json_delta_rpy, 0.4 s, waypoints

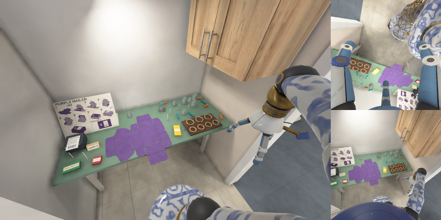R 217 -252 1217, 0 0 -100, 0 100 0, 142, tips 0 -82 147, 71 41 147, -71 41 147. Base. Head -14 40. Camera 23 131 1607, 75 -18 -64, -24 -97 0

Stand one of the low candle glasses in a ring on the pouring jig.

{"arm": {"position": {"x": 7.5, "y": 12.0, "z": -6.3}, "rotation": {"roll": 0.0, "pitch": -0.1, "yaw": 0.0}, "grip": 0.96, "thumb": {"thumb_x": 0.0, "thumb_y": 7.0, "thumb_z": 0.0}, "index": {"index_x": -6.0, "index_y": -3.5, "index_z": 0.0}, "middle": {"middle_x": 6.0, "middle_y": -3.5, "middle_z": 0.0}}}
